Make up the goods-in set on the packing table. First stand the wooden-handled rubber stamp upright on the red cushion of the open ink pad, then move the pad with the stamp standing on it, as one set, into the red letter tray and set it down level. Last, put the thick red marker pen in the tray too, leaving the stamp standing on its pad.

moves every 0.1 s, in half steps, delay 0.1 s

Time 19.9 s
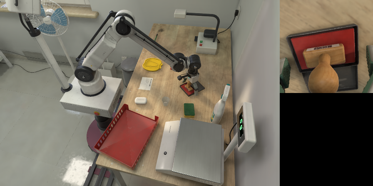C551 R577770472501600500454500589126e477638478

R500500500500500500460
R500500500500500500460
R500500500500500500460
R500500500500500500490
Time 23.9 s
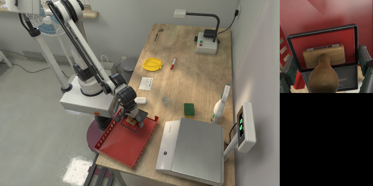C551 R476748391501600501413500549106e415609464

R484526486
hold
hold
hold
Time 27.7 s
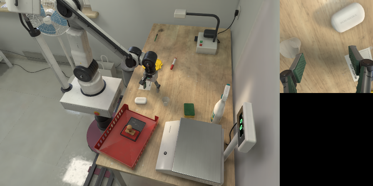C551 R511742456500600499409500542081e414608479

R574500631
R574500629502498498494
R574500629502498500500
R574502629502498500494
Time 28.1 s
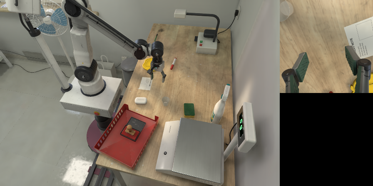C551 R523742477500600499409500541070e422609481

R574502631502496500500
R574500631502496498495
R574500631
R574502629502498498493
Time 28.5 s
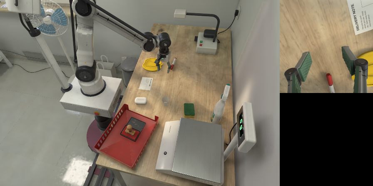C551 R534742499500600499408500539059e432612486

R574506629
R574512629502496500495
R569526622
R562540609502496498500
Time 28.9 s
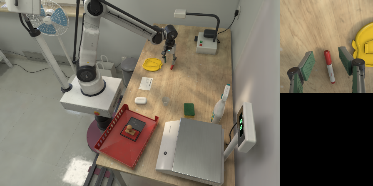C551 R546743520500600499407500538048e444617494

R544550578
R526550548502498498500
R511536522
R505520509
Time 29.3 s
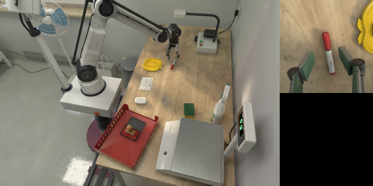C551 R552751530500600500407500536048e453622499

hold
hold
hold
R503508506
R508520517500500500493
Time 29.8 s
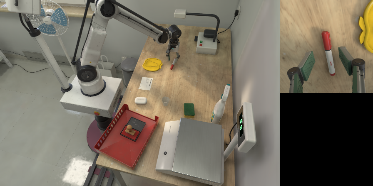C551 R552752531500600500407500536048e454622499

R514540534
R516556544500498500491
R517566543
R514566534
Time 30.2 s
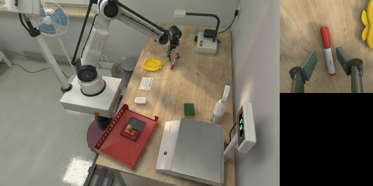C551 R554759536500600500407500536038e460627503

R507558521
R503544510
R499528504
R500512500
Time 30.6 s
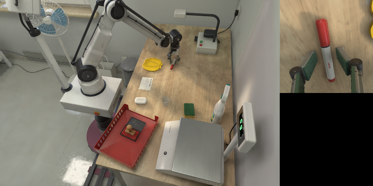C551 R555768540500600500407500536038e465631506

hold
R500502500500500500462
R500500500
hold
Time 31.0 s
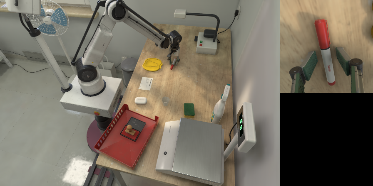C551 R555769540500600501407500536038e465631506

hold
hold
hold
hold
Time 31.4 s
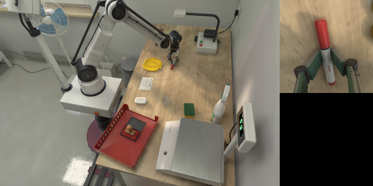C551 R555769540500600500407500536017e465631506

hold
R500484500
R500462500500502500500
R499428496500510500500
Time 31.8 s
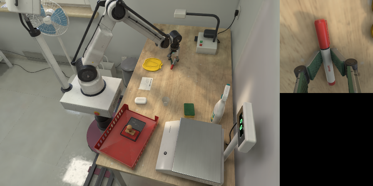C551 R555767540500600500407500536016e464630506

R494402487500520500500
R486386472500530500500
R476382452500534500500
R465396429500536500500
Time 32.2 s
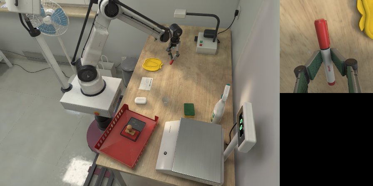C551 R553749536500600500413500548016e454623501

R454416407500538500500
R446446390500536500500
R439470379500534500500
R438488375500532502500
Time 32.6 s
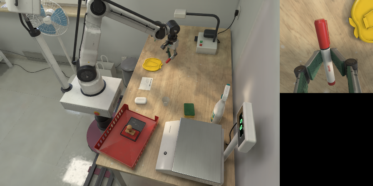C551 R546738519501600501424500565016e440615492

R436496373498530502500
R438498373498530502500
R436500373498528502500
R436500373498530502500
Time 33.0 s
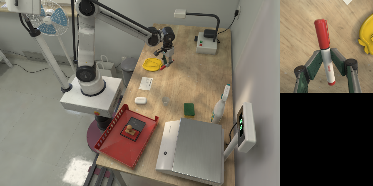C551 R535738498500600501437499577016e430611485

R436500373498530500500
R436500373498530500500
R434500372498530500500
R434502374500532502500
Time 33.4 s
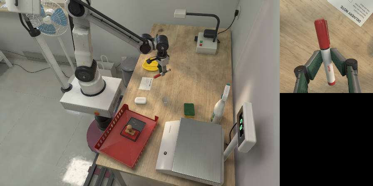C551 R525738477501600501451500587016e421609481

R434500374500532502500
R434500374498534502500
R434500374498534502500
R432500374498534502500
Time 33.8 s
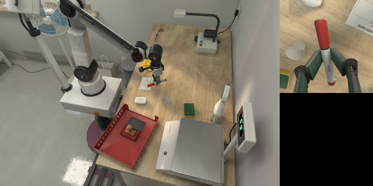C551 R516738458500600501466499594016e416608479

R432500374498534502500
R432500374498534500500
R431500376498534500500
R432502374498530502500
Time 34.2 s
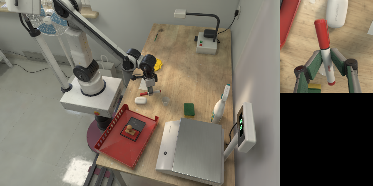C551 R503738435501600501487499599016e410607477

R429502376498526502500
R429500376498522502500
R427500376498522502500
R427500376498522502500
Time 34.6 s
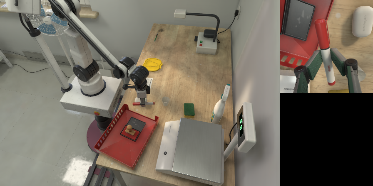C551 R492738414501600501502499600016e409608475

R427500376498524502500
R425500377498524502500
R423500379498524502500
R423500379498526502500
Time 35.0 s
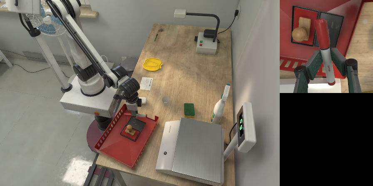C551 R480738394501600501515499599016e411608470

R423500379498526502500
R421502379498528502500
R420508383498528502500
R427530394498530502500
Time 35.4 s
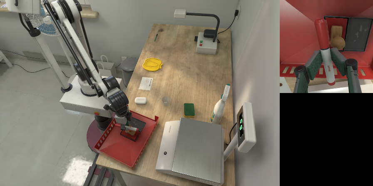C551 R467738375500600501531499595016e412609462

R439552411498532502500
R460562438498526502500
R478558465500520500500
R492538487
